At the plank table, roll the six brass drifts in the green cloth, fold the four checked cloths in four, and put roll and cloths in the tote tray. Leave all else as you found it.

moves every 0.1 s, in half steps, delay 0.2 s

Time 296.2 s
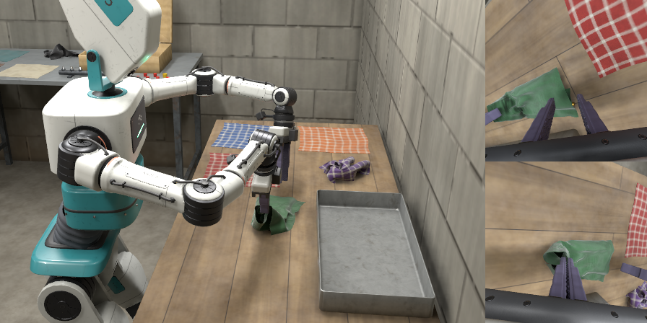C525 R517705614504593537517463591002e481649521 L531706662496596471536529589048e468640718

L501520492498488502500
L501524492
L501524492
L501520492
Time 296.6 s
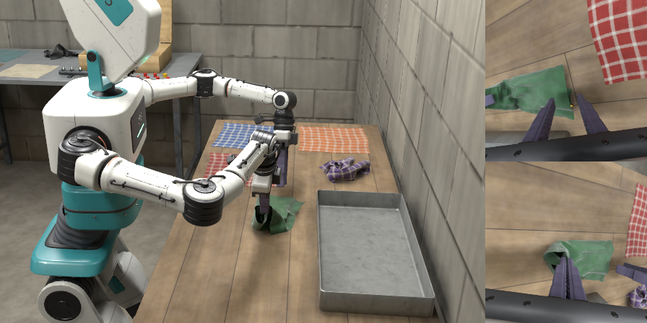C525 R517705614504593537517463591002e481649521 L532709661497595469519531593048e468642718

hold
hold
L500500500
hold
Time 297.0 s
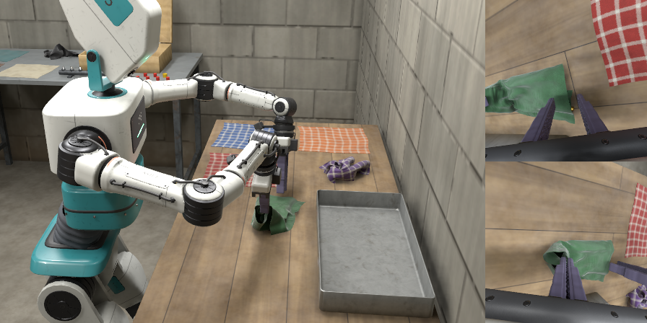C525 R517705614504593537517463591002e481649521 L532713659497595469519531593048e468644717

hold
L498506498502500502500
L498512496504500502500
L499516494506500499500
L499514494506500499500e505496493
L498512496504500500500e502494498
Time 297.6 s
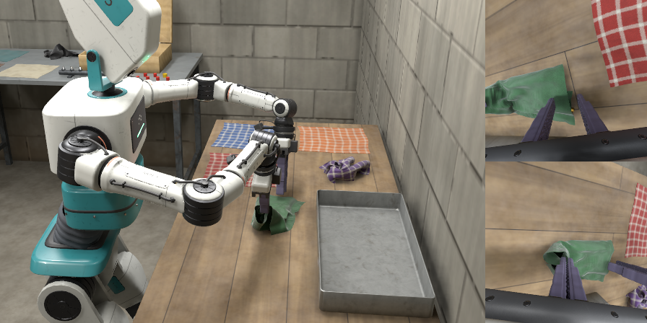C525 R517705614504593537517463591002e481649521 L532715659497596471519529594048e469644716

L500510496504500500500
L500512498504500500500
L500508498504500500500
L498506498
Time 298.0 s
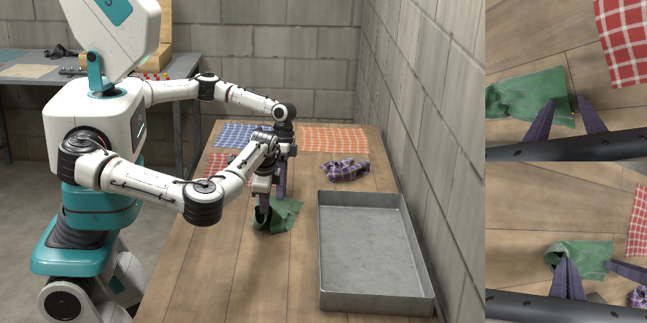C525 R517705614504593537517463591002e481649521 L531717658497596474519526595048e470644715

hold
hold
hold
L499502494500500500488
L497502490
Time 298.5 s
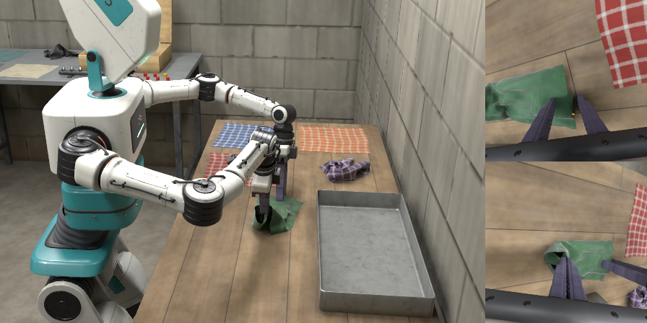C525 R517705614504593537517463591002e481649521 L531718658498597476519524595048e470644714

hold
L500502498
hold
hold
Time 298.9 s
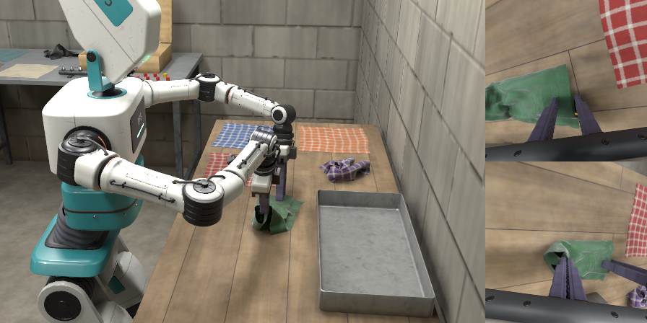C525 R517705613504593537517463591002e481649521 L531718656498597475519525595036e470644714

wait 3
L499502494502500500490
L497500490502500500490
L497500492500500500490
L500502498500500500490
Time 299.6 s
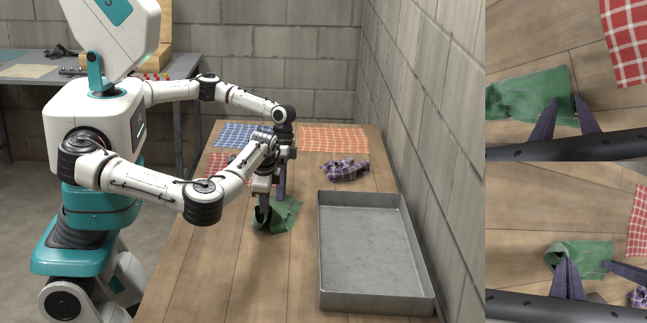C525 R517705614504593537517463591002e481649521 L531718656498597476519524595036e471644714

hold
hold
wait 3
L500502496502500500490
L499502492502500500490
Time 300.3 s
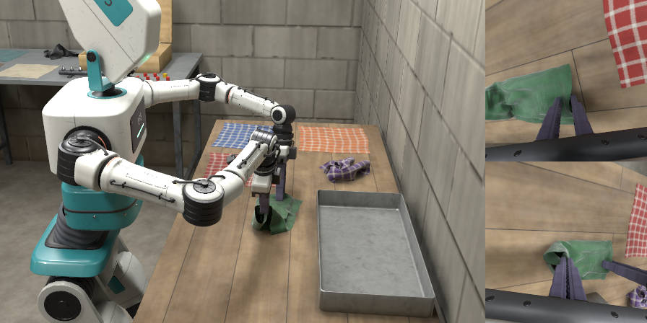C525 R517705614504593537517463591002e481649521 L530718654498597475519525595021e471644714

L499500490500500500490
L499498492
L499498494
L500502498500500500495
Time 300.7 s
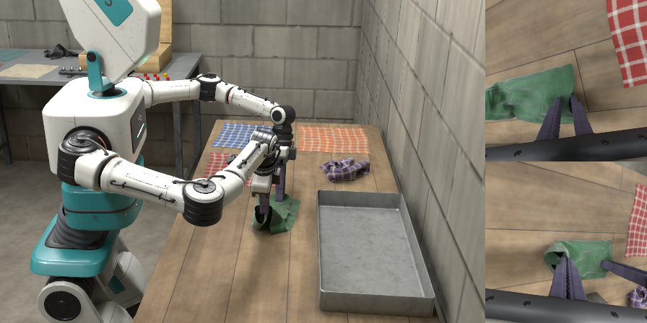C525 R517705614504593537517463591002e481649521 L530717653498597476519524595012e471644713

L500500498500500500495
hold
L500504502
hold
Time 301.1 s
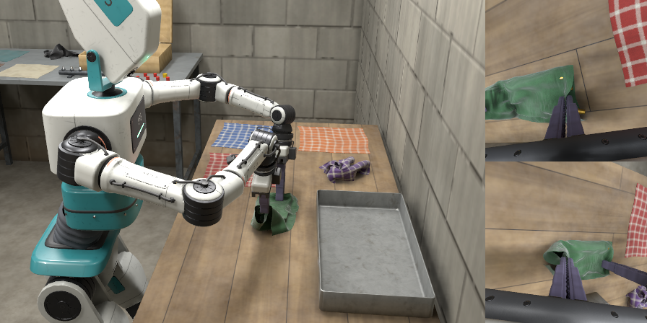C525 R517705614504593537517463591002e481649521 L530717652498597476519524595004e471644713

hold
hold
hold
hold
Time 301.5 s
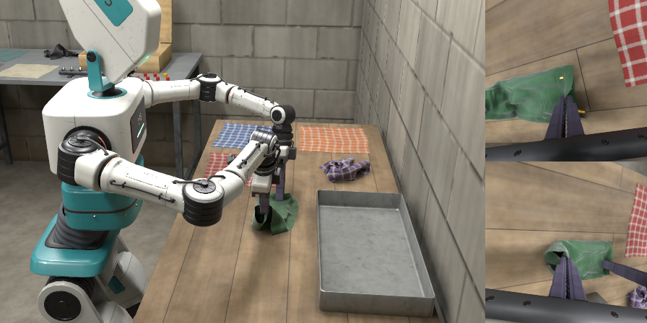C525 R517705614504593537517463591002e481649521 L530717652498597476519524595004e471644713

hold
L498498502
L496492502498498500500
L496488502
L498486500498498500500
L498484500496498502500
L496484500
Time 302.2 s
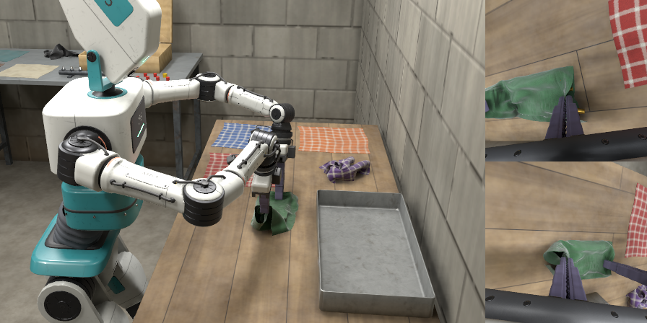C525 R517705614504593537517463591002e481649521 L529716653498597475518525595003e471643714

L496484500498498500495
L496484500496498500500
L496484500
L494484501496498500500
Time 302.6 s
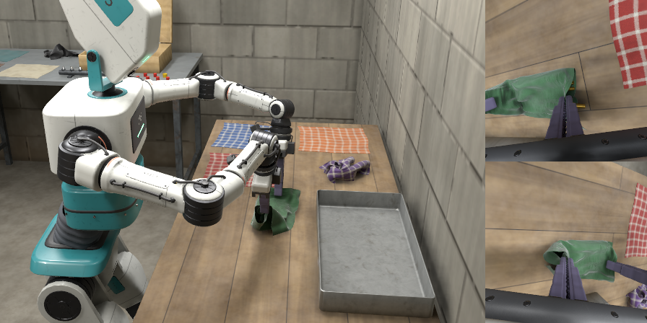C525 R517705614504593537517463591002e481649521 L529712653497596473517527595003e470642715

L494484501
L494484503496498500500
L494484503
L494484503498498502500
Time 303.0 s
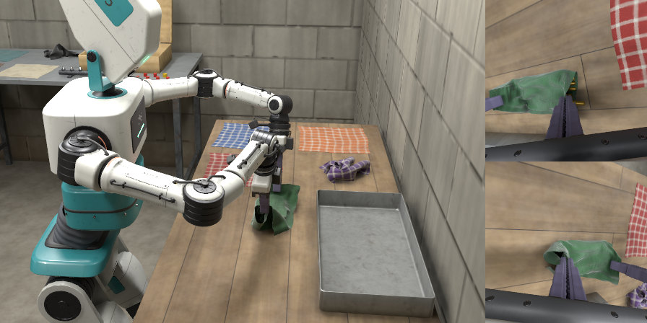C525 R517705614504593537517463591002e481649521 L528709653498595470515530594002e468642717

L494486503498498502500
L494486503496498500500
L494486501
L496486500498500500500
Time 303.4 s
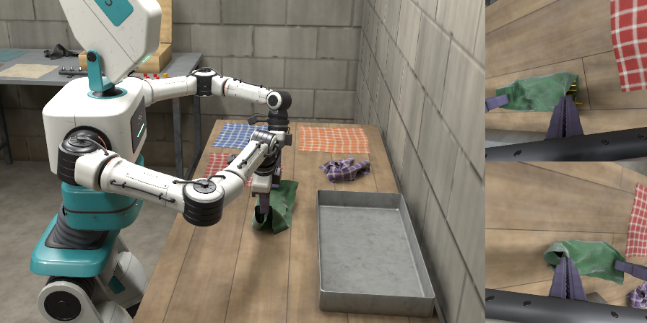C525 R517705614504593537517463591002e481649521 L526706654497595469514531594002e467641718

L496486502498498502500
L494488503
L496492502498500500500
hold
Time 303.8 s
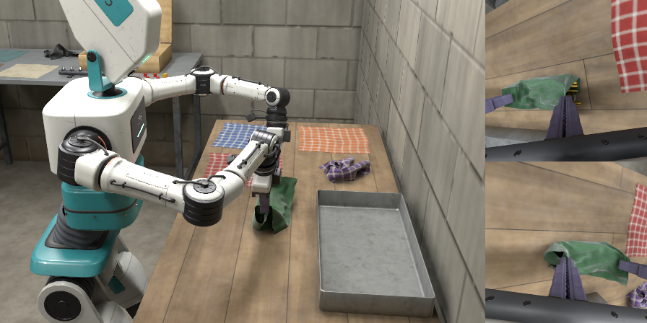C525 R517705614504593537517463591002e481649521 L525703654497594467512533593002e466640720

hold
L500498500
hold
hold
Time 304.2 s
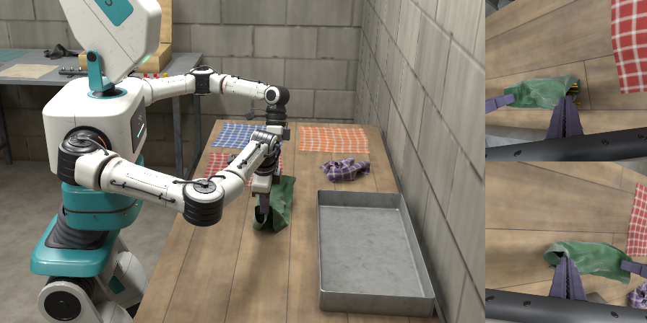C525 R517705614504593537517463591002e481649521 L525702654497594466512534593002e466640720

R500498500500498500500 L498494502
R500496500 L496488504500498500500e496490504
R500494500 L497484506e495484507
R500494500 L497486506e496488504
R500496500500498500500 L499486506e495496505
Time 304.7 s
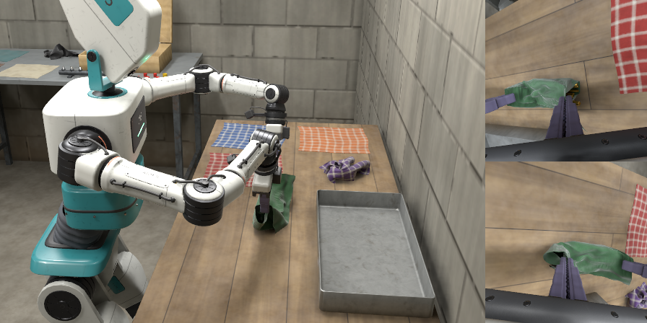C525 R517704614503593537517462591002e481649521 L524701655497594466511534593002e465639721

R500494500 L497486506500498502500
R498494500 L497486506
R498494500500498498500 L499484506
L497482506
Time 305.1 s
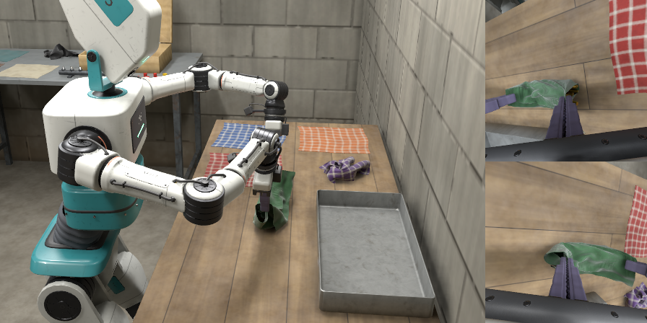C525 R517703614503593538516462591002e481648522 L524699656496594466510534593002e464638722

R500496500 L497484506500498500500
R500494500 L497484506
R498494500 L497484506
R498494500500498500500 L497484506
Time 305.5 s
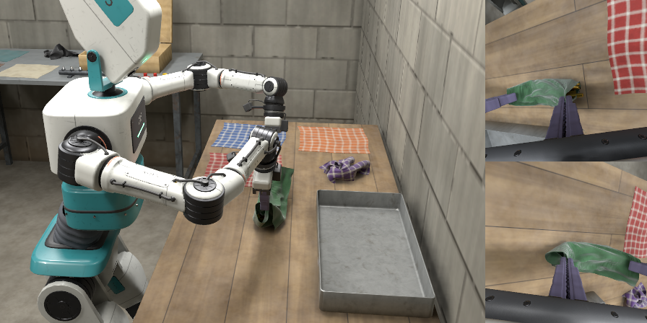C525 R517702614504593538515462591002e481648521 L523696657497594466509534594002e464637722

L498484504500498500500
R500496500 L498488502
hold
hold
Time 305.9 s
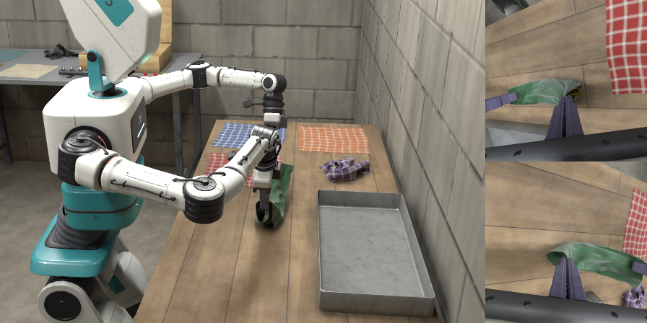C525 R517701614503593538514462592002e481647522 L523693658497594466509534594002e463636723

L500496502
hold
hold
hold
R500498498500500498500 L498490500
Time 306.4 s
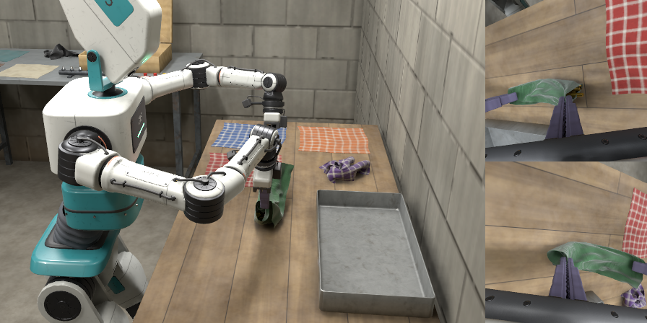C525 R517701614503593538514462592002e481647522 L523693658497594466509534594002e463636723

R500498496 L498484500
R498496496500498500500 L498480500
R498494498502498500500 L500480500502500500500
R500494498 L500480500
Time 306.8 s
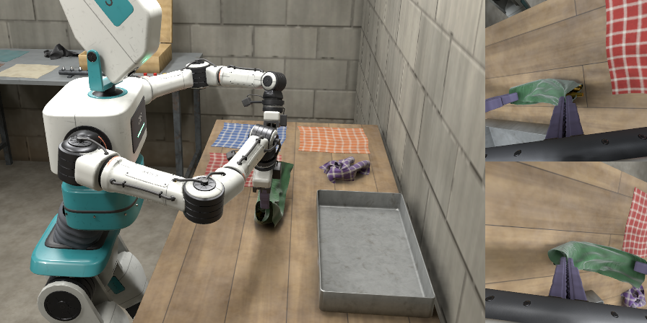C525 R517701613504593538513462592002e481647521 L522692658497594466509534594002e463635723

R500496496 L498480500
R498496496502498500500 L498480500502500500500
R498494496 L498482500
R500494496500498498500 L498482498
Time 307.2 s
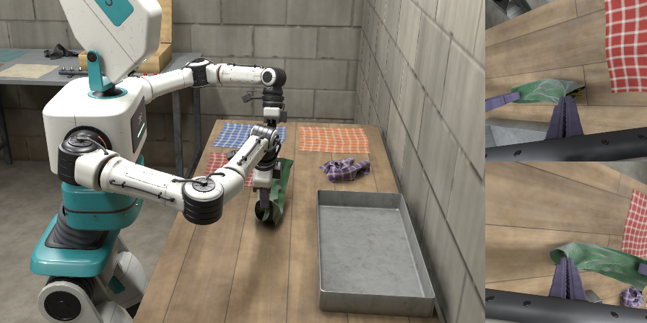C525 R517700613504592539513461591002e481647520 L522689658497594467509533594002e463634723

R500494496500498498500 L498480500
R500496496 L498480500502500500500
R500496496502500500500 L498480500
R500494496 L498482500
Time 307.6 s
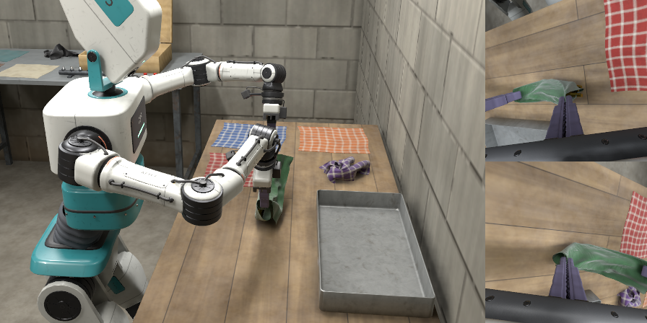C525 R517699612504592539511460591002e480647519 L522685658497595468509532594002e463633723

R500494496502498500500 L498482500
hold
hold
hold
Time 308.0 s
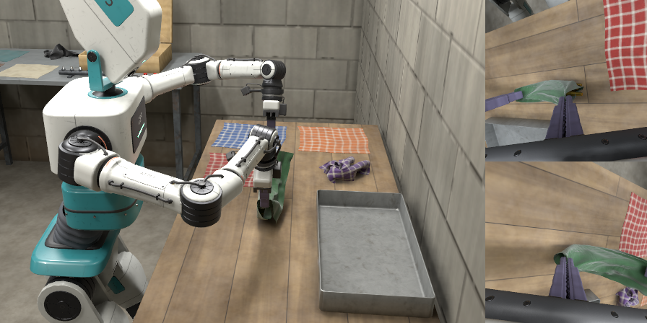C525 R517699612504591541510459591002e480648518 L522683658497595469509532595002e464632722

hold
hold
hold
hold
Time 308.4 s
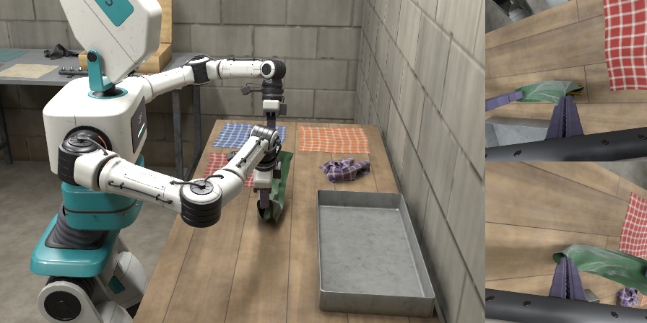C525 R517699612503591541510459591002e480648518 L522683658497595469509532594002e464632722

hold
hold
hold
hold
hold
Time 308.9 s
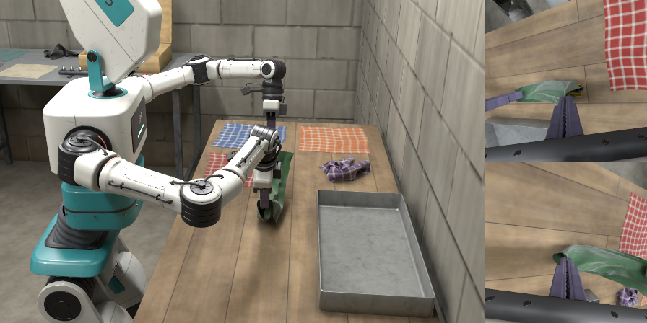C525 R517699612503591541510459591002e480648518 L522683658497595469509532594002e464632722

hold
hold
hold
hold
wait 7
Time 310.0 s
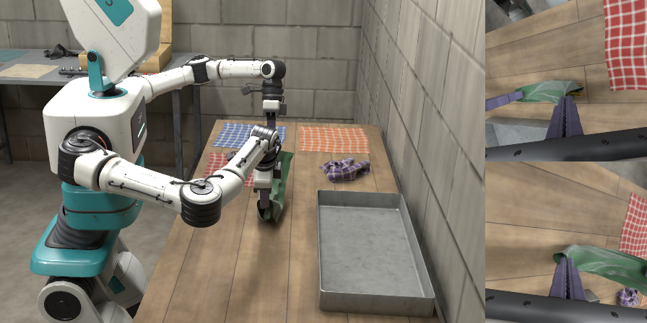C525 R517699612503591541510459591002e480648518 L522683658497595469509532594002e464632722

hold
hold
hold
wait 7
R498496498 L500488500502500500500
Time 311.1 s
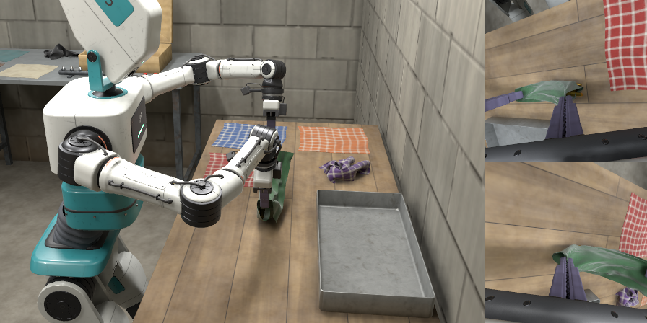C525 R517699612503591541510459591002e480648518 L522683658497595469509532594002e464632722

L500484498504500500500
R500494498502500498500 L500482496504500500500
L497482494504500500500
R498496498 L497482494
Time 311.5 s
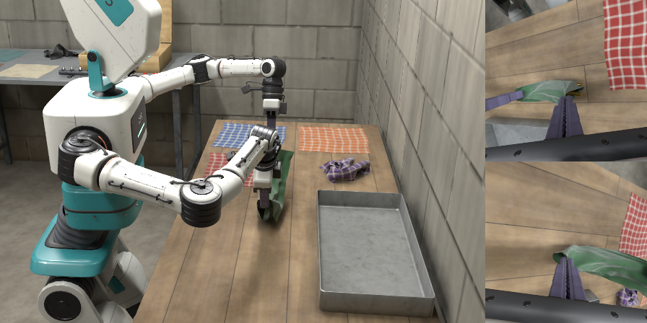C525 R517699612504591541510459591002e480648518 L522681657497595470509530595002e464631722

R498496498502498500500 L500482496502500500500
L500482496504500500500
R500496498 L498480496504500500500
L498482496
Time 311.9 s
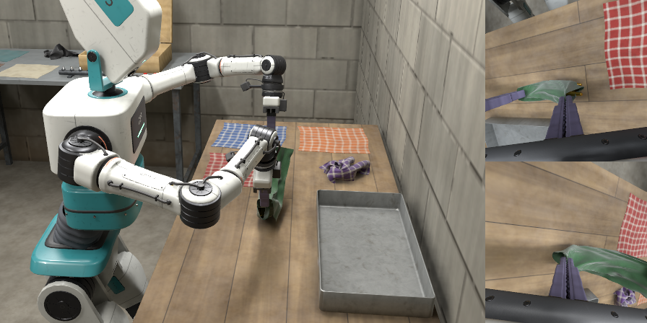C525 R517698612504590542509457590002e480648517 L522679656497596472509528596002e465629720

R498494500502500500500 L500482496502500500500
L500482496504500500500e505482491
R498496498502498498500 L498484496504500500500
L498488498
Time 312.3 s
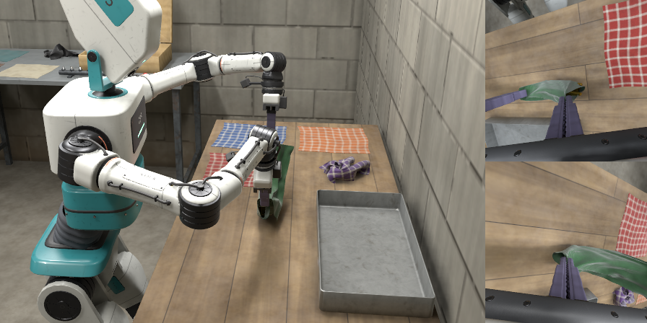C525 R517698612504590543509457590002e479648517 L522676655498597475509526596002e466628719

R500498498500500500500
hold
hold
hold
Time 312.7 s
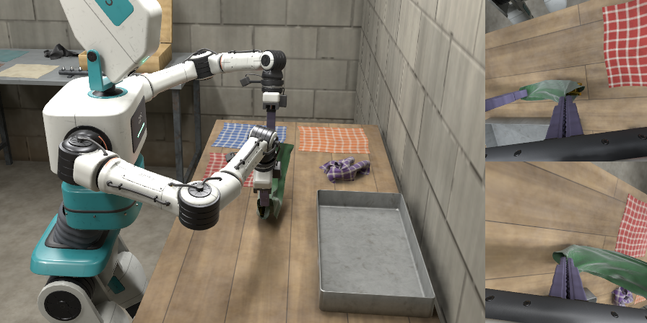C525 R517698612504590544508456589002e479648516 L522675654498597476509524597002e467626718

hold
hold
hold
hold
hold
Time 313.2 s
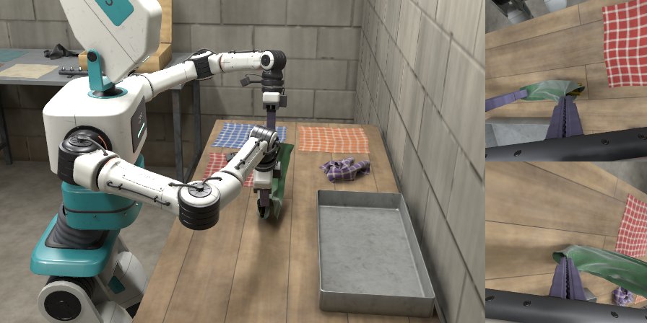C525 R517698612504590544508456589002e479648516 L522675654498597476509524597002e467626718

hold
hold
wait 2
L498490498
L498486496
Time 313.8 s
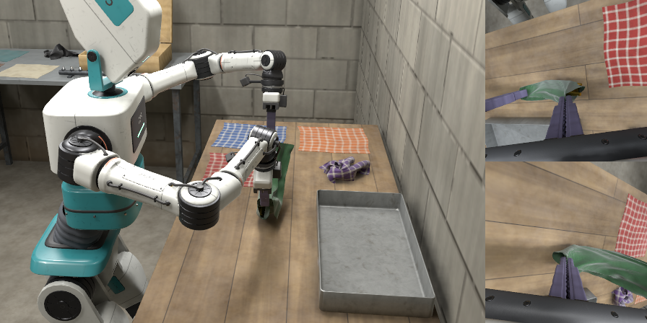C525 R517698612504590544508456589002e479648516 L522675654498597476509524597002e467626718

L499482494
R498496498 L500482496
L498484496
L498484496
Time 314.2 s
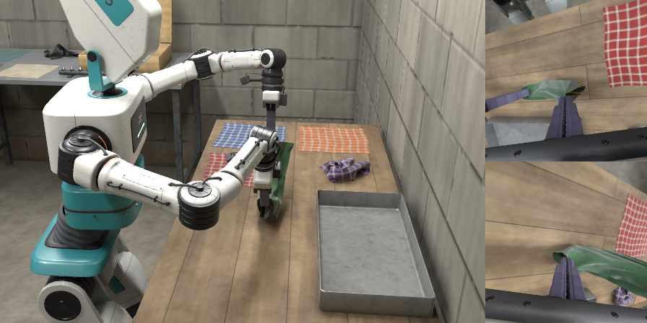C525 R517698612504590544508456589002e479648516 L522674653498597476509524597002e467625717

L497484494
R500496498 L499484494
L500484496
L498484496
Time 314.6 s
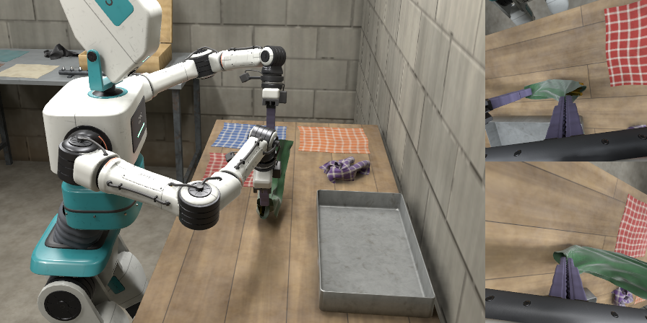C525 R517697612504590544508456589002e479648516 L521671652498597476509524597002e468624716

R498498500 L498488498
hold
hold
hold
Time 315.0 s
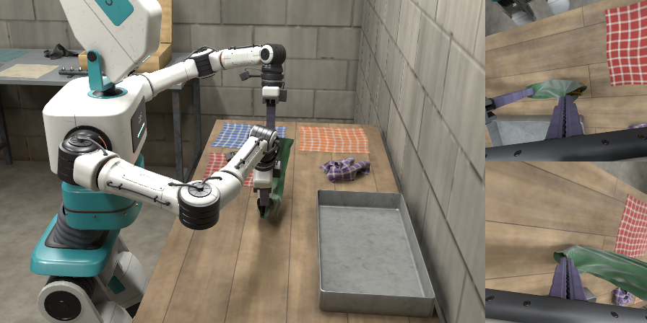C525 R517697612504590544508456589002e479648516 L521670651498597476509524597002e468623716

hold
hold
hold
hold
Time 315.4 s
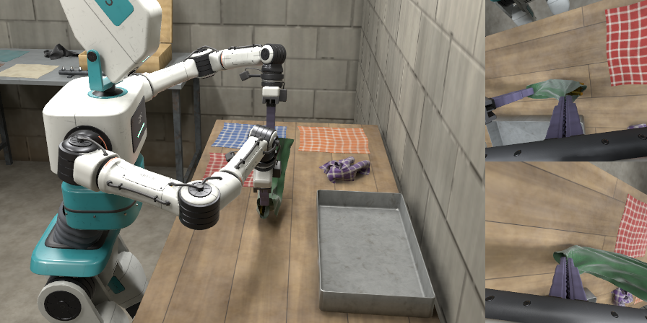C525 R517697612504590544508456589002e479648516 L521670651498597476509524597002e468623716

hold
hold
hold
hold
hold
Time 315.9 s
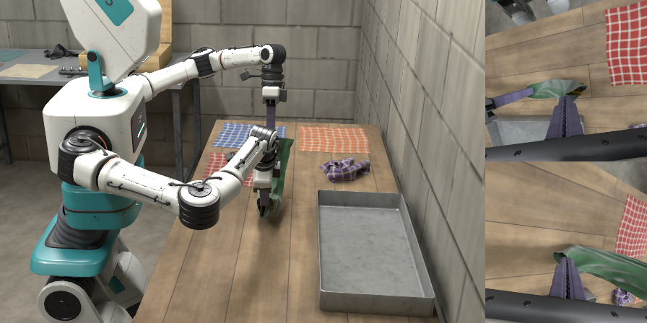C525 R517697612504590544508456589002e479648516 L521670651498597476509524597002e468623716

hold
hold
hold
R500496498502500500500 L500488498
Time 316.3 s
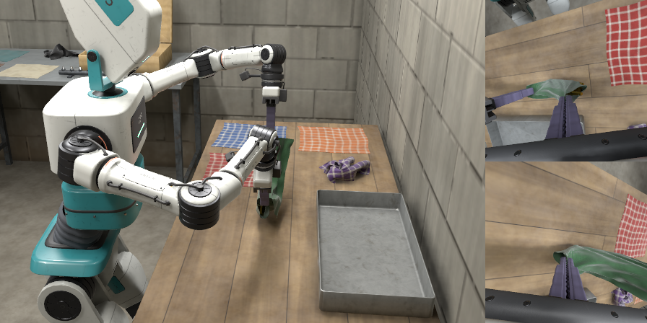C525 R517697612504590544508456589002e479648516 L521670651498597476509524597002e468623716

R500496498504500500500 L499482494
R498498498504500500500 L497480492
R498498498504500500500 L497480492
R500498498504500500500 L497480492
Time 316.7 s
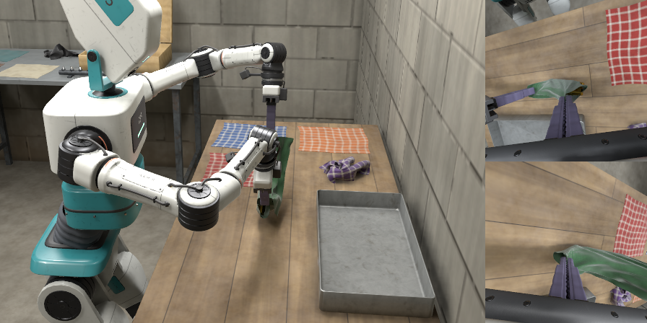C525 R517697612504589545508454589002e479648516 L521668650498597476509524597002e469623715

R498498498504500500500 L499482492
R498496498504500500500 L499482492
R500496498504500500500 L497484494
R500498500504500500500 L498488496
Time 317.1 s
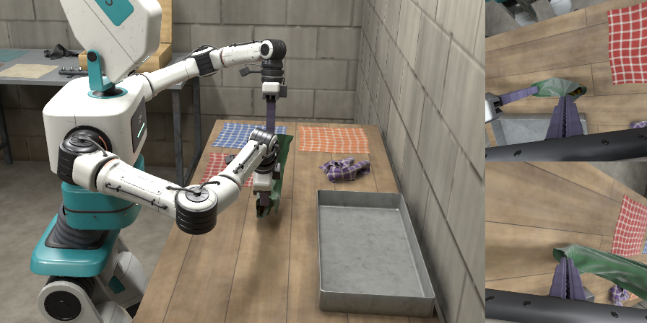C525 R517697611505588548508452587002e478649514 L521666649498597476509524597002e469622714

hold
hold
hold
hold
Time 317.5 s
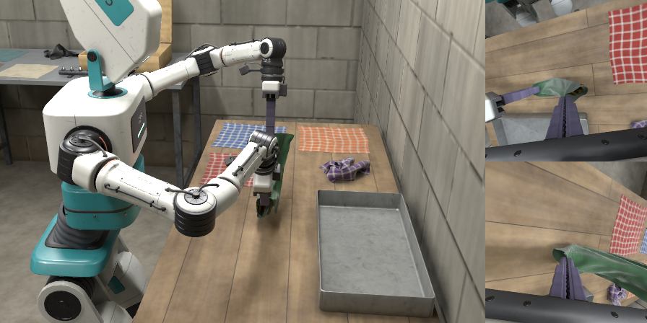C525 R517697612505587550508450586002e477650513 L521664648498597476509524597002e470621713

hold
hold
R498496498 L498492502
hold
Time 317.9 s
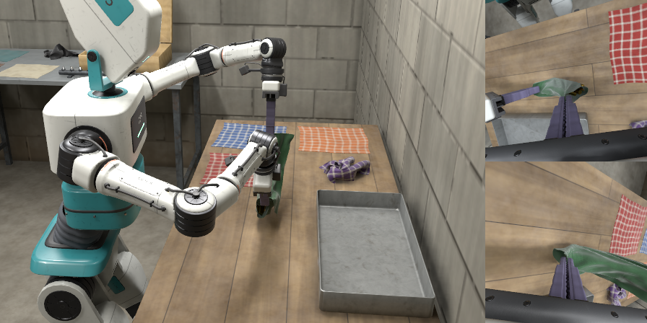C525 R517697612505587550508450586002e477650513 L521664648498597476509524597002e470621713

hold
hold
hold
hold
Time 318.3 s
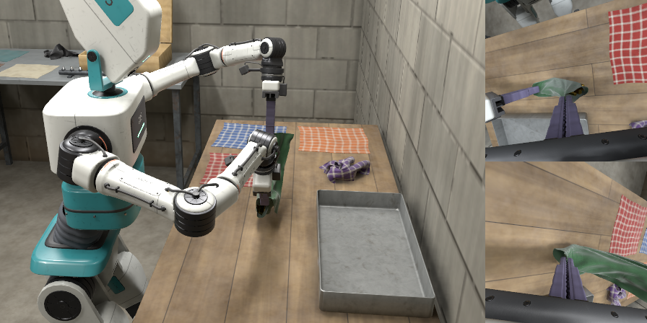C525 R517697611505587550508450586002e477650513 L521664648498597476509524597002e470621713

hold
L500490496
L499484492
L497482490
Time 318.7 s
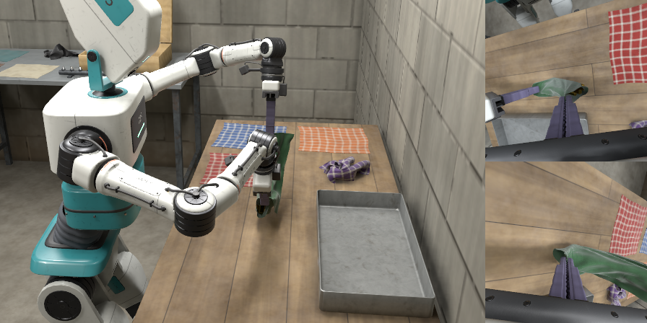C525 R517697611505587550508450586002e477650513 L521664648498597476509524597002e470621713

L497482492
L497482492
L499482490
L499484490
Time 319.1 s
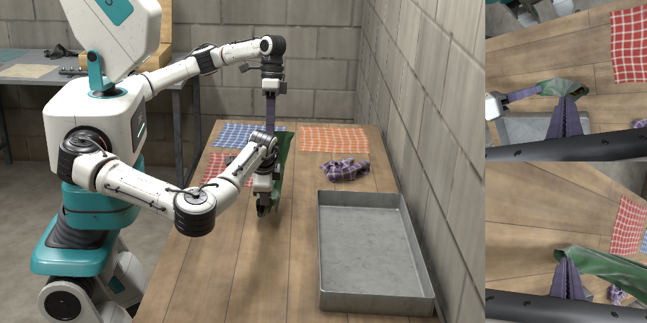C525 R517697611505587550508450586002e477650513 L521662646498597476509524597002e470620712

L497484492
hold
hold
hold
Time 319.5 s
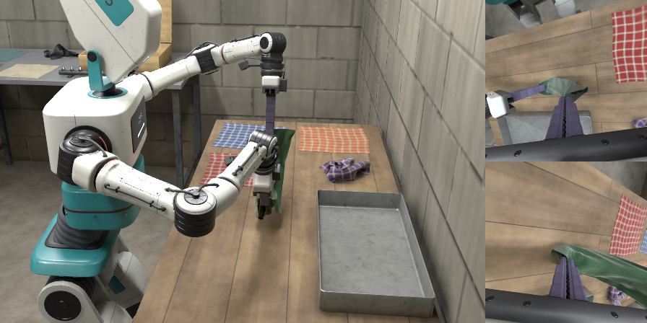C525 R517697611505587550508450586002e477650513 L521660644498597476509524597002e471619710

R500496500
hold
hold
hold
